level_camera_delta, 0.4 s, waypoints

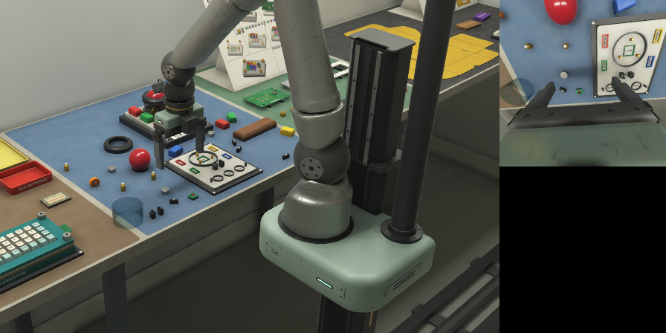R -140 799 1423, 0 100 0, 71 0 70, 110. Base. Camera 883, 2 50 87, 100 -3 0

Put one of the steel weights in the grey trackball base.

R500508500 B500500500
